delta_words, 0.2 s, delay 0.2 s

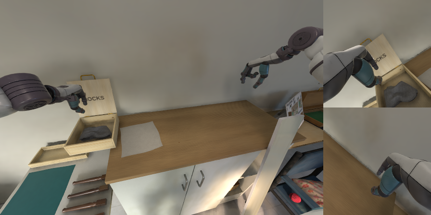R 502 259 623, -1 100 1, -41 -1 91, 30, tips 21 23 153, 22 93 155, 9 54 93. L -389 321 473, -8 94 32, 15 33 -93, 14, tips 22 -34 153, 23 -82 154, 8 -54 92. Camera 537, 0 57 82, 100 0 0

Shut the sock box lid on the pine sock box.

R near 1 close 1t500500500i500499500m500500500 L left 9 up 87 away 39 tipaway 6 ccw 2 close 9t500493499i501508499m500500499
